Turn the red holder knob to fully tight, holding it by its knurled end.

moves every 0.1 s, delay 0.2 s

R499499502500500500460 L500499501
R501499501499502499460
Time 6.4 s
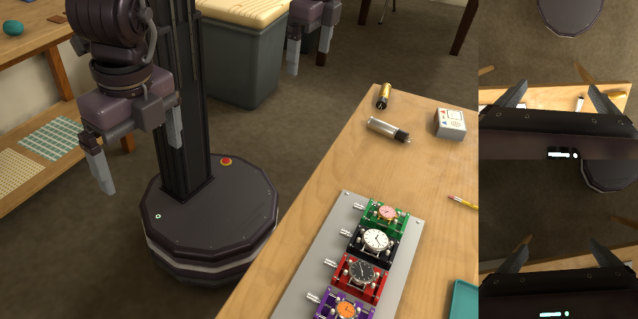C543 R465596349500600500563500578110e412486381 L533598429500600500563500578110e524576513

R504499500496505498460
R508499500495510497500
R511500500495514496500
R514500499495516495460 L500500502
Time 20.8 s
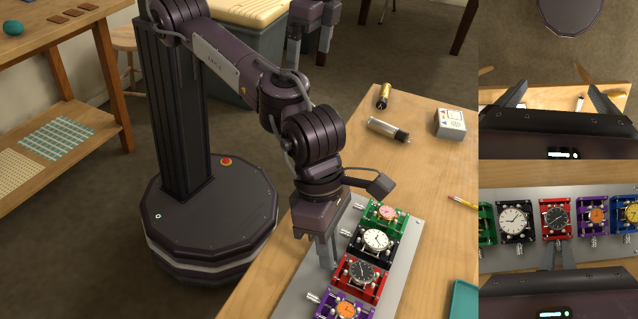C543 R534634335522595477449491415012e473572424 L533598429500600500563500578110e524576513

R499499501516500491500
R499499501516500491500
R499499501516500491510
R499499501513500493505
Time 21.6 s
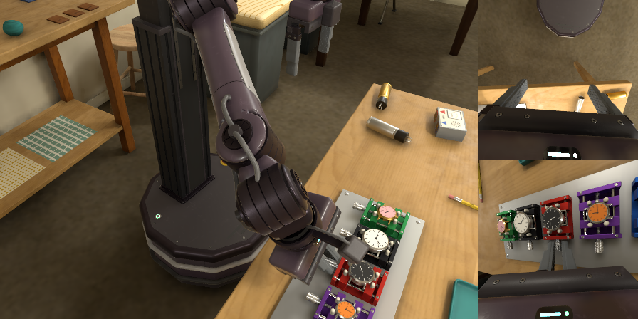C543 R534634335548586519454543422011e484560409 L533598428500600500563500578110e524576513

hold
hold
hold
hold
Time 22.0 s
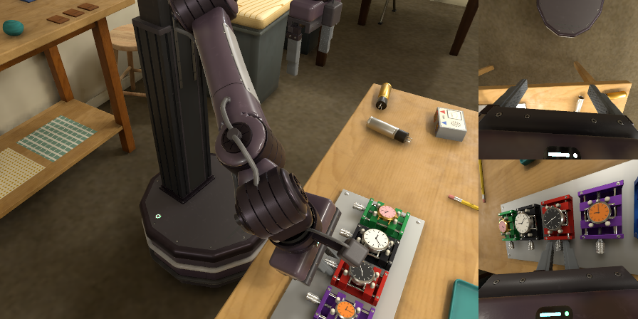C543 R534634335548585520454544423016e484560408 L534598429500600500563500578110e524576513

hold
R499498501
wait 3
R499498502496500503500
R499498502492500505500
R500499503488500507500
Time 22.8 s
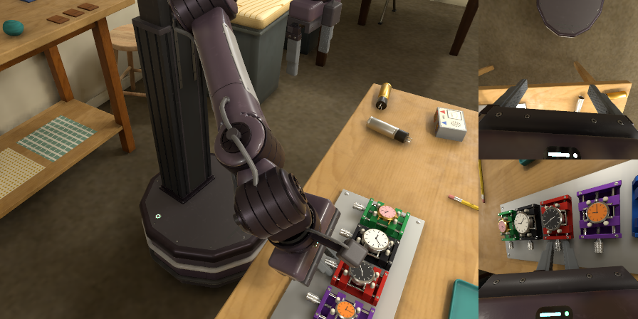C543 R534634335547586519454543422016e484560408 L533598428500600500563500578110e524576513

R500499502485501509500
R500499502484500510500e486516519
R500499501484500510500
R500499501483500510500
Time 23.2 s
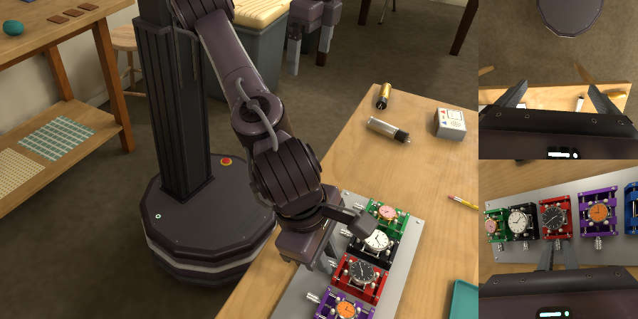C543 R534634335536593501449521417016e483565417 L534598429500600500563500578110e524576513

R500499501483500510500
R500499502484500509500
R500499501484500509500
R500499501483500510500
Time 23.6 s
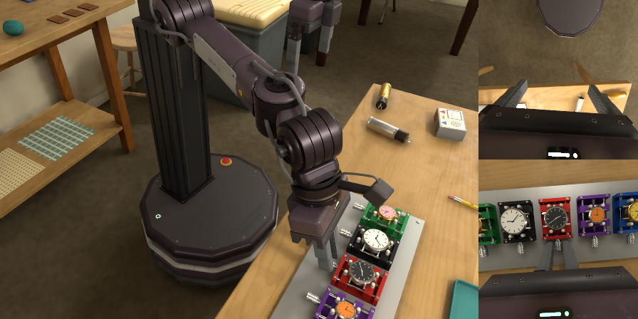C543 R534634335522595477448491415016e474572423 L533598429500600500563500578110e524576513

R500499501484500510483
R500500502487500508500e494499493
R499499502491500505500
R500498502498500501500
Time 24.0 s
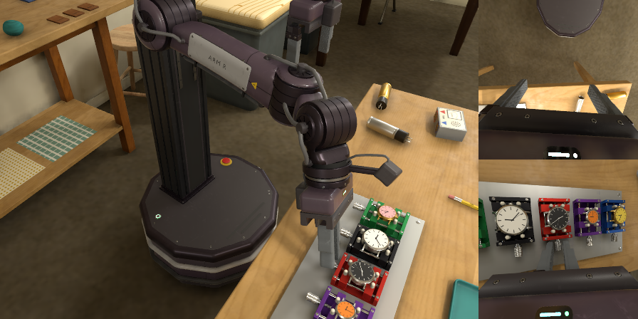C543 R534634335508589455452464420016e465574421 L533598429500600500563500578110e524576513

R500498502506500496500
R500498501512500493500
R500498501515500491500
R500498501516500491500
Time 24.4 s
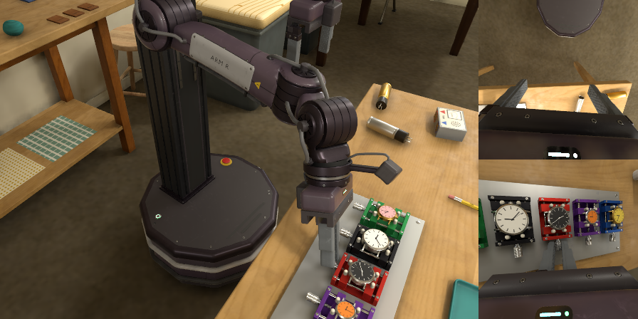C543 R534634335510589456451466420011e465574422 L533598429500600500563500578110e524576513

R500498501516500491500
R499498501516500490500
R499499501516500490500
R499499501515500491500
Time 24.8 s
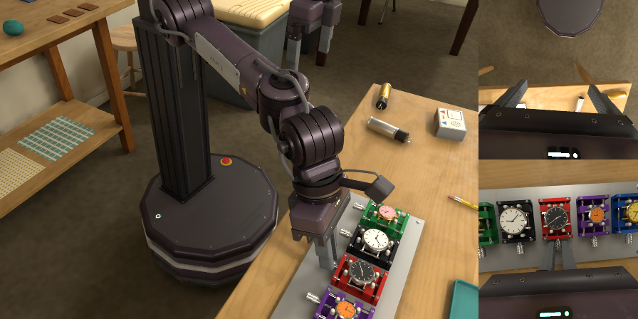C543 R534634335524595480449495414012e473572424 L533598429500600500563500578110e524576513

R499499501515501491500
R499499501516501491500
R499499501516500491510
R499499502513500493505
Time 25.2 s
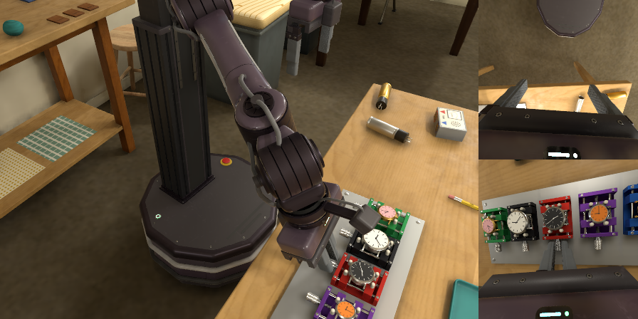C543 R534634335539592504450524417011e482566419 L533598429500600500563500578110e524576513

R500499502508500496500
R500498501500500500500
R499499501494500504500
R499499502488501508500
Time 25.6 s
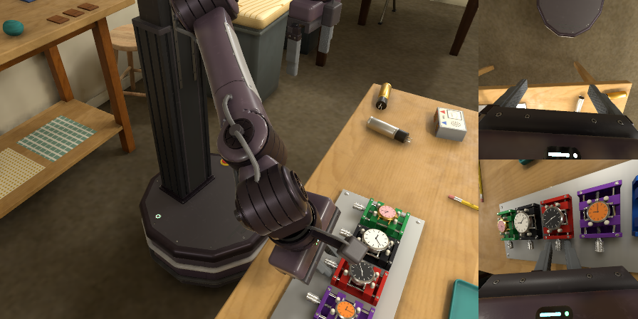C543 R534634335547586519453542422021e484560409 L533598428500600500563500578110e524576513

R500499502484501509500
R500498502484500510500
R500498501484500510500e482514514
R500499500483500510500
